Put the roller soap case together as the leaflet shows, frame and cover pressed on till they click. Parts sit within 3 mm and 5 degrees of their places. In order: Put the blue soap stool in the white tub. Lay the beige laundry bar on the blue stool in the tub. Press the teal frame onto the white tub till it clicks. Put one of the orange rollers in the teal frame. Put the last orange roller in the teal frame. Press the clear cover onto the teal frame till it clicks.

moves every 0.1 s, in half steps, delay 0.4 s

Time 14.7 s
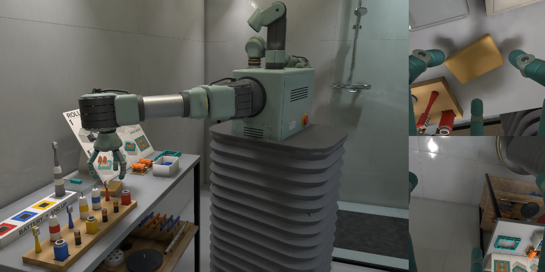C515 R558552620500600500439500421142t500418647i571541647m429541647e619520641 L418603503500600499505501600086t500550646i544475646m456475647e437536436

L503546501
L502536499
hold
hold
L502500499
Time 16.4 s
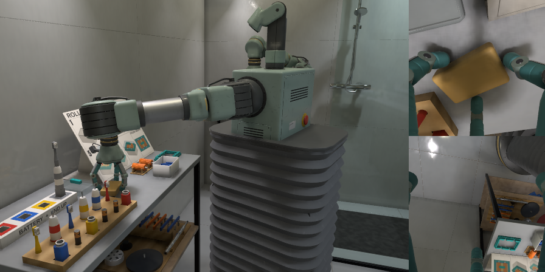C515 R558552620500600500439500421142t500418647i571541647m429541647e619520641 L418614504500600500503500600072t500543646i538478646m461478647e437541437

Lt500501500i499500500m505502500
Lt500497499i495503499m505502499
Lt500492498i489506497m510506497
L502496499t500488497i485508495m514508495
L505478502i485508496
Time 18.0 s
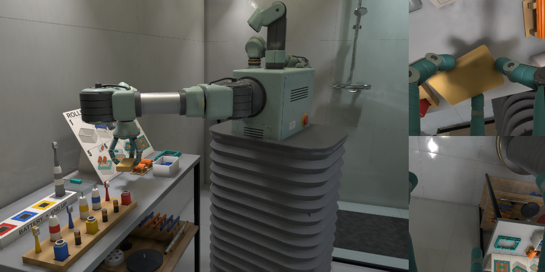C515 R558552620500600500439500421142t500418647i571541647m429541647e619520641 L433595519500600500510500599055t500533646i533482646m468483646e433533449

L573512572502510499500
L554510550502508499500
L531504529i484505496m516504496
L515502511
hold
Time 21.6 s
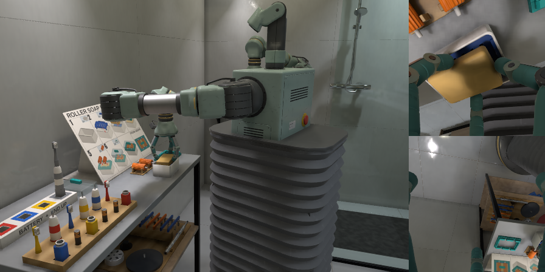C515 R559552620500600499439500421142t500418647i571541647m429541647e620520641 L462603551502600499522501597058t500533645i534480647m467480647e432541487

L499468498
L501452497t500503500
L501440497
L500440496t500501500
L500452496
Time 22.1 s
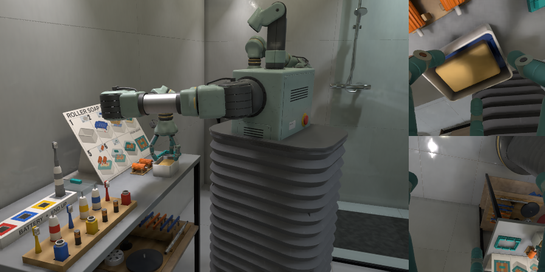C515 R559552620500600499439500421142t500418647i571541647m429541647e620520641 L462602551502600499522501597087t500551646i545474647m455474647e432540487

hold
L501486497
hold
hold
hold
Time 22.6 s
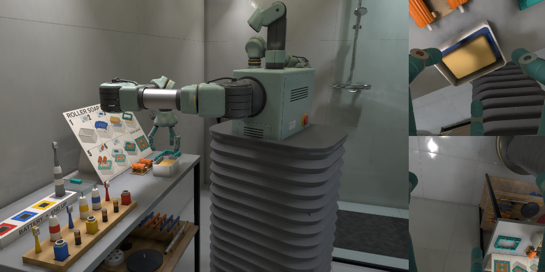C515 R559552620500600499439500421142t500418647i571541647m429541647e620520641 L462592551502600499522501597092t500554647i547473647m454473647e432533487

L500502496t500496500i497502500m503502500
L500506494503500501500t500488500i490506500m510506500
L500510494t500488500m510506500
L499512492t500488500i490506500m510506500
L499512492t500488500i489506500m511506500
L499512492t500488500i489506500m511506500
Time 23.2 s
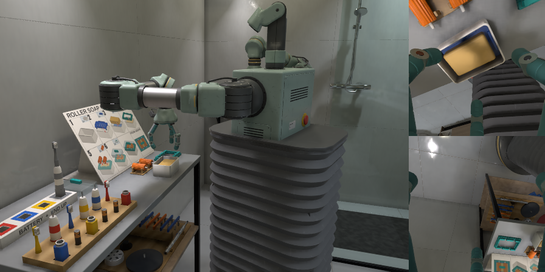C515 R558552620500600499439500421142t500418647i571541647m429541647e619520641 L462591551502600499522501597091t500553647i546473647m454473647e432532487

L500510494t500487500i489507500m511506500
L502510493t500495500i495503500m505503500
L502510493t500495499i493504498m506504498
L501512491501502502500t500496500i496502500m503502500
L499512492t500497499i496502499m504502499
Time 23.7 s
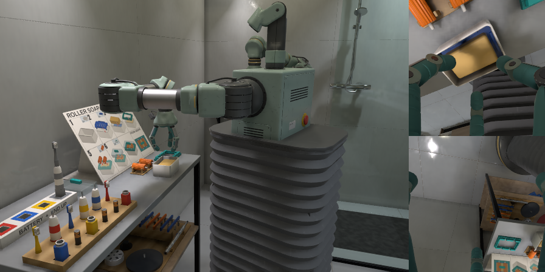C515 R558552620500600499439500421142t500418647i571541647m429541647e619520641 L462593550501600500522500597053t500533647i530482647m470483647e432534486

L499512492t500493498i492505497m508504497
L500510494t500499500i499501500m501500500
L502510493t500496499i495503498m504502499
L502510493t500502501i502499502m498499502
L501510491t500502501i502499501
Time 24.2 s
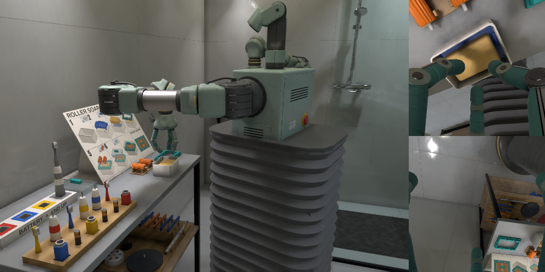C515 R559552620500600499439500421142t500418647i571541647m429541647e620520641 L462596549501600500523500597033t500524646i521487647m478488646e431536485

L499512492
L499512492
L500512494
L500510494501500502500
L500510494
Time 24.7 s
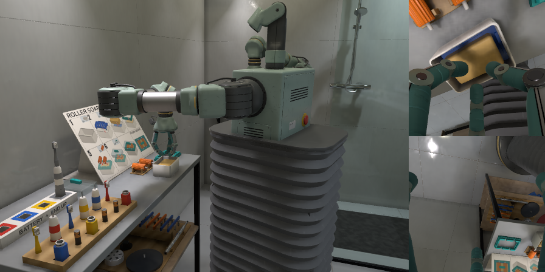C515 R559552620500600499439500421142t500418647i571541647m429541647e620520641 L462598548500600500523500597027t500522646i519489646m481489646e431537484

L500510494
L500514494
L500516496
L500518496
L501516497
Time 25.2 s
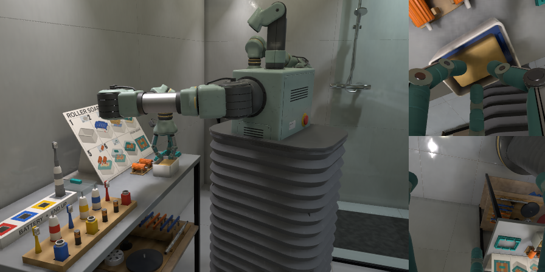C515 R558552620500600499439500421142t500418647i571541647m429541647e620520641 L462601547500600500523500597029t500523647i520489646m481488647e431539484

hold
L501504497
hold
hold
hold
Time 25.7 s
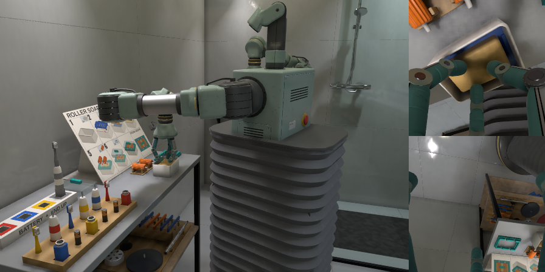C515 R558552620500600499439500421142t500418647i571541647m429541647e620520641 L461604547500600500523500597029t500523647i520489646m481488647e431541483

hold
L501500497
hold
L501502497
L499502498
hold
Lm499500500
L497502499
Lt500501500
L497500499m499500501
L497500499500498500500m499500501
Li501499501
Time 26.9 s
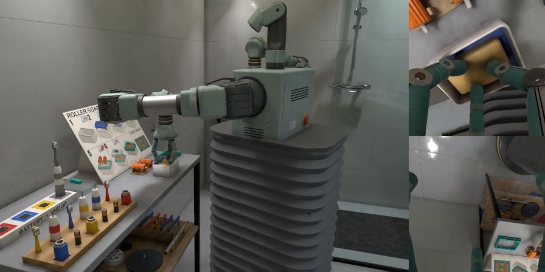C515 R559552620500600499439500421142t500418647i571541647m429541647e619520641 L461605547500600500523500597029t500523646i520489646m481489646e432542483

hold
L499502498
hold
hold
L501496497
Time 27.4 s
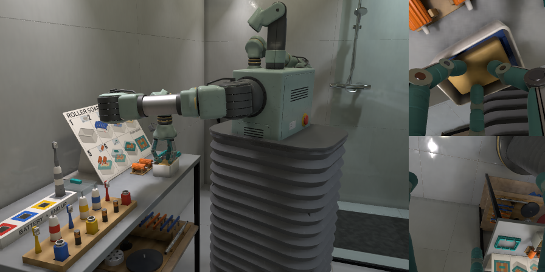C515 R559552620500600499439500421142t500418647i571541647m429541647e619520641 L461605547500600500522500597030t500523646i520489646m480489647e431541483

L501494497
L501486497
L501476497
L501460497
L501450497
L501450497
L499458498
L501474497
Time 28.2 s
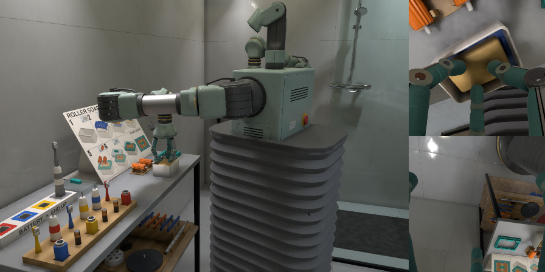C515 R558552620500600499439500421142t500418647i571541647m429541647e619520641 L461603548500600500522500597031t500523646i520488647m480488647e431541483

hold
L501494497
hold
hold
L499492515t500508500i507496499m493496499
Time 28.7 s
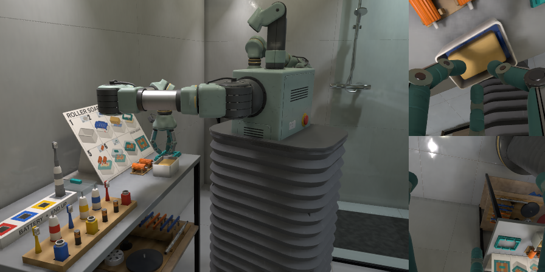C515 R559552620500600499439500421142t500418647i571541647m429541647e620520641 L461596548500600500522500597031t500523646i520488647m480488647e431535483

L497488537502502499500t500517500i514492499m486492499
L496482572502504499500t500523500i520489500m480488500
L495480603500508500500t500525500i523487500m477487500
L493482630500508500500t500525500i524487500m477486500
L492490645500510500500
L493512647500510500500
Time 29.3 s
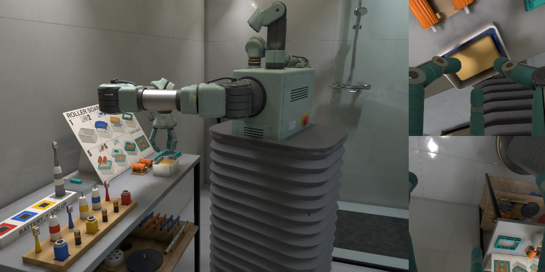C515 R559552620500600500439500421142t500418647i571541647m429541647e620520641 L461594551500600500523500597052t500535647i529483646m471483646e431534485

L492534638503510501500
L493552619i501499500
L495558597503506501500m499500500
L497550570
L497540548
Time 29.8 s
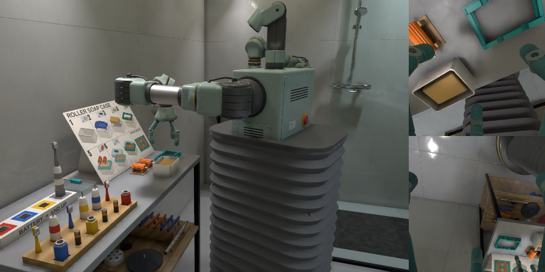C515 R559552621500600499439500421142t500418647i571541647m429541647e619520641 L459593577501600499529500596111t500564647i555469647m445468647e438532507

hold
L499510509
hold
hold
L501498497
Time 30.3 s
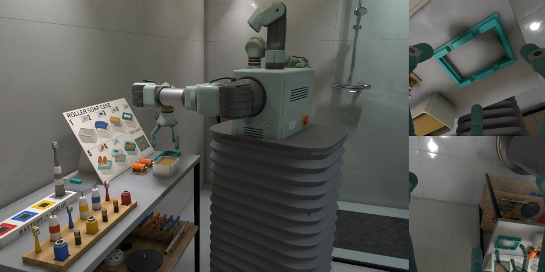C515 R559552620500600499439500421142t500418647i571541647m429541647e619520641 L458603595501600500532500595113t500564647i556468647m444468647e448537524

hold
L501508497
L501524497
L501542497
L500556496
L500556496
L500546496501500502500
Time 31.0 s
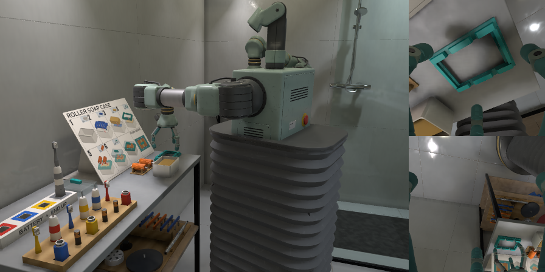C515 R559552620500600499439500421142t500418647i571541647m429541647e619520641 L458604596500600500532500595113t500564647i556468647m444468647e449538525

L503530497
L501514497
hold
hold
L500498496500500500500
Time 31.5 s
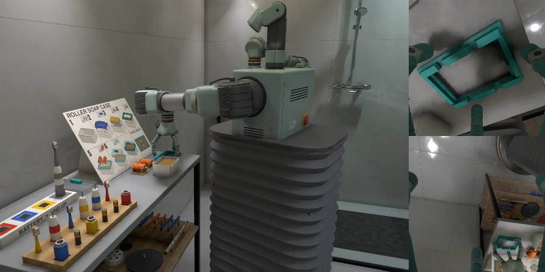C515 R558552620500600499439500421142t500418647i571541647m429541647e619520641 L458615595500600500532500595113t500564647i556468647m444468647e450545525

hold
Lt500496500i497502500m504502500
Lt500495500i496502500
L499498496500500500500i496502500m505502500
Li496502500m505503500
Lt500499500i496502500m505503500
Lt500498500i496502500m505503500
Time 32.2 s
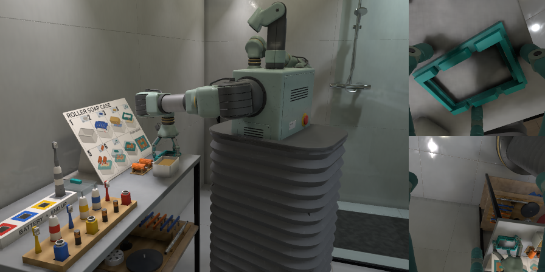C515 R559552620500600499439500421142t500418647i571541647m429541647e619520641 L458616595500600500532500595112t500563647i555468647m444468647e450546526

Lt500497500i495503500m505503500
Lt500497500i499500500m501500500
Lt500498500i495502500m505503500
Lt500493500i489506500m512507500
Lt500488500i482510499m518510499
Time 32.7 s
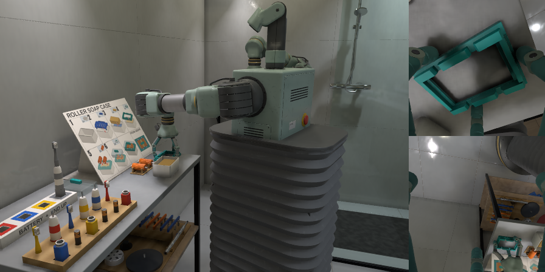C515 R559552620500600499439500421142t500418647i571541647m429541647e619520641 L458616595500600500532500595100t500559647i550471646m451472646e450546526

Lt500488500m518510499
L501498497
Li483509499
L501494497
L502476493m517508499
L501452487500498500500e492478495
L501418465e475456475
L505394440500496500500e461444449
L509386406500494500500
L510396376500494500500
L513432351500492500500i482507499
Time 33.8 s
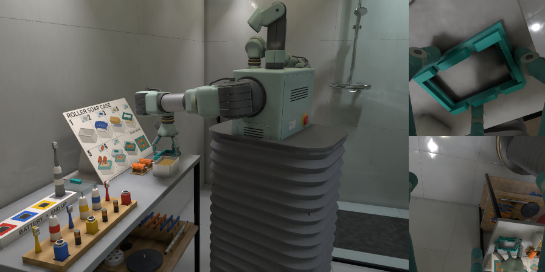C515 R558552620500600499439500421142t500418647i571541647m429541647e619520641 L458614595500600500532500595095t500556647i549473647m452473646e449544525

L512466339499492498500
L513496347499492498500
L512512365499492498500
L511516395
L506514422497496499500
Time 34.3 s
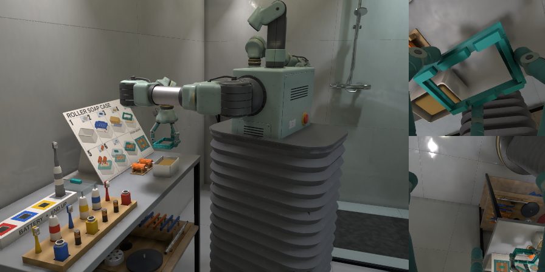C515 R559552620500600499439500421142t500418647i571541647m429541647e620519641 L459595577499600500528500596095t500556647i549473647m452473647e439533509

L503508454
Lm518507499
hold
hold
L501498497
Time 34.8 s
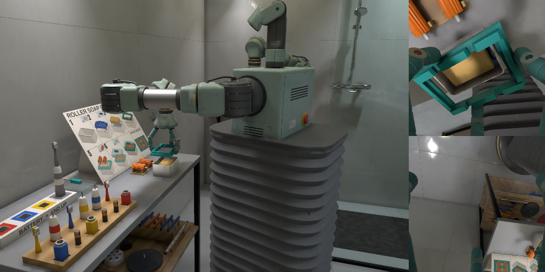C515 R558552620500600499439500421142t500418647i571541647m429541647e620520641 L461596552500600501524499597095t500556647i548472647m452473647e432535488

hold
L501506497
L504520499
L504532499
L504534499
L501530497
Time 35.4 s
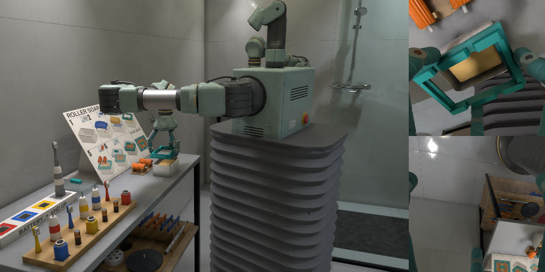C515 R559552620500600499439500421142t500418647i571541647m429541647e620520641 L461596550500600500523500597095t500556647i549472647m452473647e432535486

L501526497
L500520496
hold
L501504497
hold
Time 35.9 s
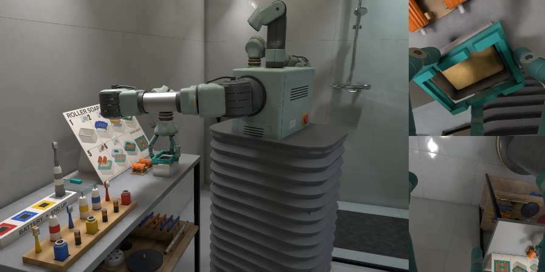C515 R558552620500600499439500421142t500418647i571541647m429541647e620519641 L462602550500600499523501597095t500556647i549472647m452473647e432539486

hold
L501498497502498499500t500495500i491504500m510504500
Lt500501500i500500501m500500501
Lt500502500i501499500m499499500
L499498498500500500500t500503500i502499500m498499500
Lt500503500i503498500m497499500
L499494498t500503500m497498500
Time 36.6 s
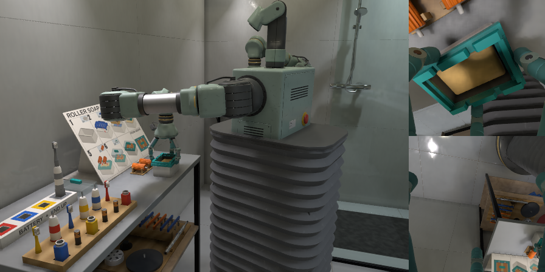C515 R559552620500600499439500421142t500418647i571541647m429541647e620519641 L462605550500600500523500597096t500556647i549472647m452473647e432540486

L501476497m497498500
L501458497
L501446497
L501448497
L500464496
hold
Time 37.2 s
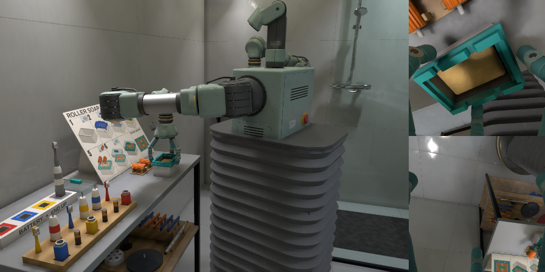C515 R558552620500600499439500421142t500418647i571541647m429541647e620519641 L462604550500600500523500597105t500561647i553470647m448470647e432540486

hold
L501496497
hold
hold
L502500499t500490500i494503500m506503500
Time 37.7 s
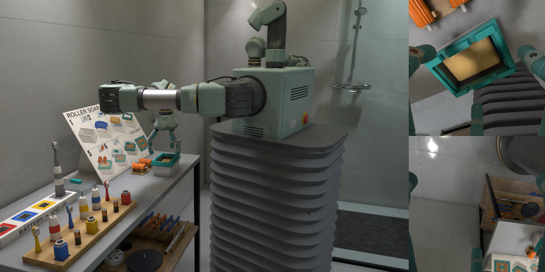C515 R559552620500600499439500421142t500418647i571541647m429541647e620519641 L462596550500600500523500597106t500561647i553470647m447470647e432535486

Lt500486500i490505500m509505500
L501502502i490505500m509505500
L501502502i490506500m510505500
L501504502i490506500m510506500
L501504502t500497500i496503500m509505500
L501504502t500495500i495503500m505503500
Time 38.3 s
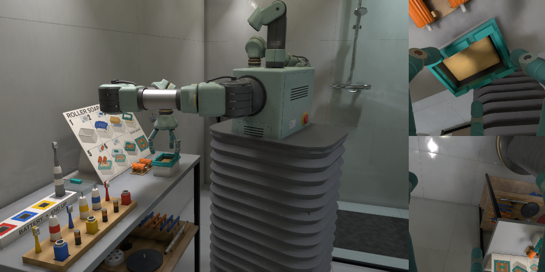C515 R559552620500600499439500421142t500418647i571541647m429541647e620519641 L462596550500600500523500597089t500550647i546473647m453473647e432535486

L501502502t500495500
L501502502t500499499i498501499m502501499
L501502502t500495499i494503498m506504498
L503504501t500497500i499500500m501500500
L503504501t500495499i495503499m505503499
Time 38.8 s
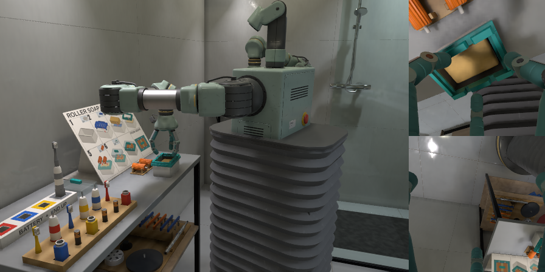C515 R559552620500600499439500421142t500418647i571541647m429541647e620519641 L462597551500600500523500597069t500544647i536479647m465479647e432535487

Lt500500501i502499501m497498501
L501502502501500502500t500501500
L500504500
L500508500
L501512497
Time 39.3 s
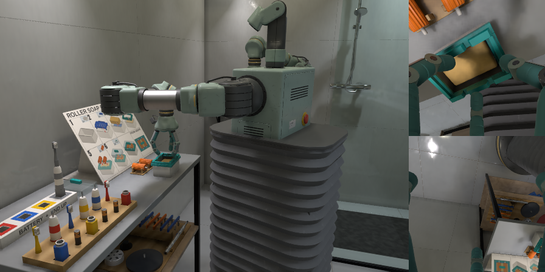C515 R559552620500600499439500421142t500418647i571541647m429541647e620519641 L462598552500600500523500597058t500538646i532482646m469482646e432536488

L501514497
L501514497
L501516497
L500520496
L500524496m500501500
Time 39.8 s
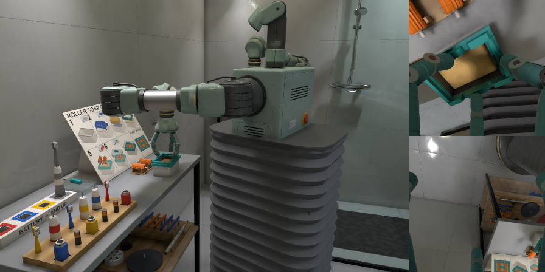C515 R559552620500600499439500421142t500418647i571541647m429541647e620519641 L462600552500600500523500597064t500540646i534480647m465480647e432537488

L500526496
L500526496m499501501
L500526496
Lm499501502
Lm499501503
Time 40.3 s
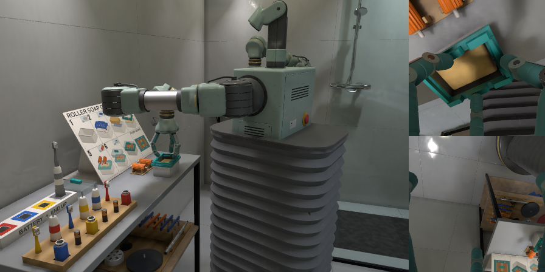C515 R559552620500600500439500421142t500418647i571541647m429541647e620519641 L462600552499600500523500597064t500540646i535480646m466480645e432537489

hold
Li499500502
Lm499501503
L500522496
L500518496i499500502m499501503
L500512496
L500506496i499499502m499501503
L500498496
L500488496m498500502
L493472498500500500500
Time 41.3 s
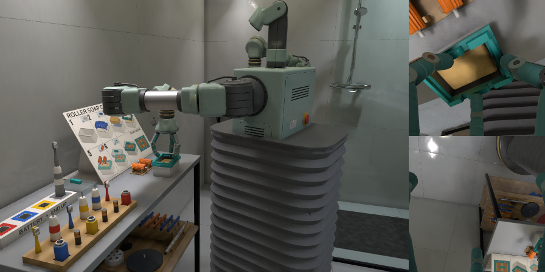C515 R559552620500600499439500421142t500418647i571541647m429541647e619519641 L462600552499600499523501597064t500540646i535480646m466480646e432537489

L478454504498502501500
L450446515493504503500i500501499m500500499
L418456526485508506500m501500498
L397484534481510505500e512462542
L392516536479510506500i501500499e515490556
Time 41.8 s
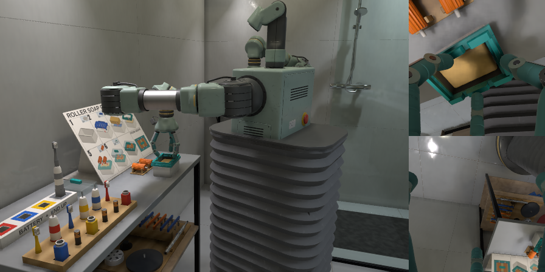C515 R558552620500600499439500421142t500418647i571541647m429541647e620519641 L462598552500600499523501597064t500540646i534479648m465480649e432536489

L407540530483508505500e515512554
L429546521487506505500e513516544
L454538509
L477522502497502503500
hold
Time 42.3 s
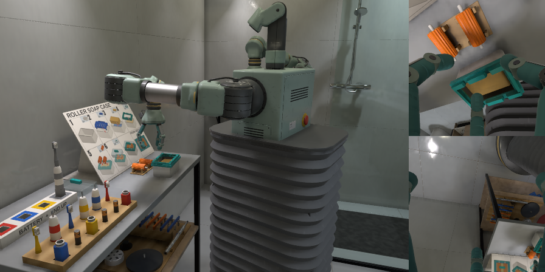C515 R559552620500600499439500421142t500418647i571541647m429541647e620520641 L445594558497599488528512595063t500540646i534480647m465480647e434528494

hold
hold
L499514496
L497530493
L496546491
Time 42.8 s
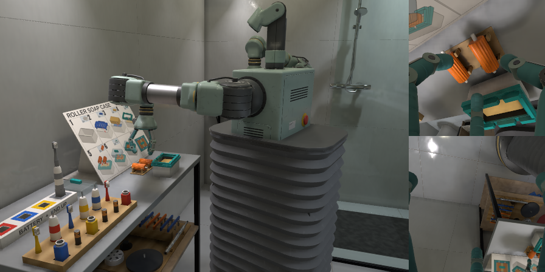C515 R559552620500600499439500421142t500418647i571541647m429541647e620520641 L437600560495599484530517594064t500540646i535480646m465480647e435530500

L496550489
L496542491
L499532492
hold
hold
hold
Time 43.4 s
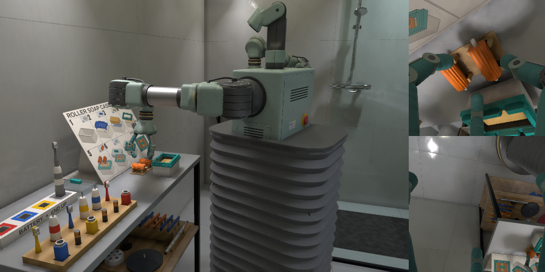C515 R558552620500600499439500421142t500418647i571541647m429541647e619520641 L437606559495598483530517594064t500540646i535480646m465480647e435534500

hold
Lt500496500i497502500m504502500
L501496497i496502500m505502500
Lt500496500i496502500m505502500
Lt500496500i496502500m505503500
Lt500496500i496502500m505503500
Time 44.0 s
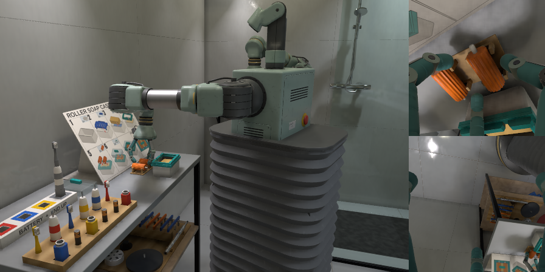C515 R559552620500600499439500421142t500418647i571541647m429541647e620520641 L437610559495598484530517594064t500540646i535480646m465480647e435537499

Lt500496500i496502500m505503500
Lt500496500i496502500m505503500
Lt500501500i496502500m505503500
Lt500501500i496502500m505503500
Li496502500m505503500
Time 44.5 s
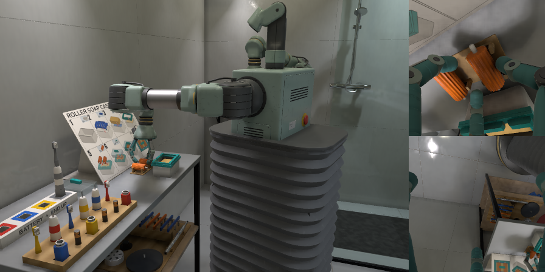C515 R559552620500600499439500421142t500418647i571541647m429541647e620520641 L437610559495599484530517594050t500534646i529483646m472484647e435537499

Li496502500m505503500
Li496502500m505503500
Li496503500m505503500
Li496503500m505503500
Li496503500m505503499
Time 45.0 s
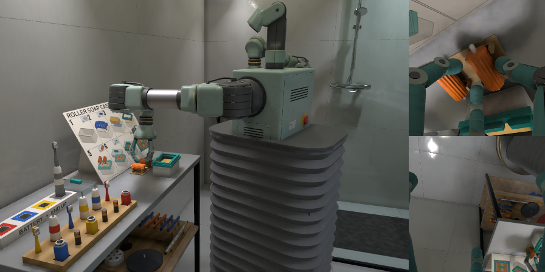C515 R559552620500600499439500421142t500418647i571541647m429541647e620520641 L437610559495599484530517594040t500533647i524486646m480488647e435537499

Li496502500m505503499
Li496502500m505503500
Li496502500
Li496502500m504503500
Li496502500m505503499
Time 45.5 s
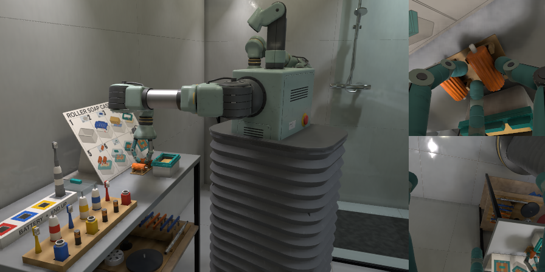C515 R559552620500600499439500421142t500418647i571541647m429541647e620520641 L437610559495599484530517594030t500533647i518490646m487492647e435537499

Li496503500m505503499
Li496503500
Li496503500
Li495502500
Li495503500
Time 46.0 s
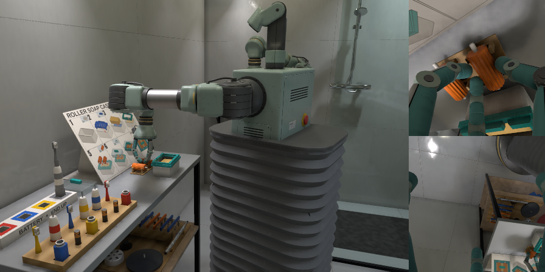C515 R559552620500600499439500421142t500418647i571541647m429541647e620520641 L437610559495599484530517594022t500534647i512493647m492495647e435537499

Lt500498499i497502498m503503498
Lt500494498i494504495m507505495
L499496498t500491498i490506493m512507493
L501476497t500490498i489506493m512507493
L502452495m512507493
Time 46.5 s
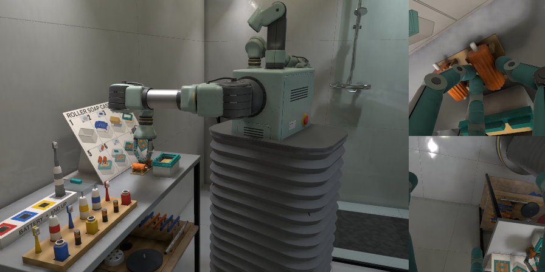C515 R559552620500600499439500421142t500418647i571541647m429541647e620520641 L437610559495599484530517594018t500534647i508495648m494496647e435537499

L514420480500498500500
L528402461500494500500t500491497
L557410437500492500500
L581434421500490500500
L596468415499492498500e488498447
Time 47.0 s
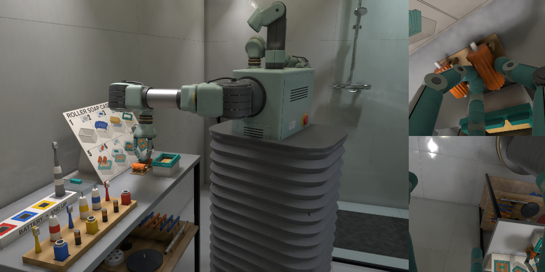C515 R558552620500600499439500421142t500418647i571541647m429541647e620520641 L437608559495598484530517594015t500532647i507496646m495496647e435535499

L595490420499492498500
L580504436499494498500
L559508453
L536504471
L518502485
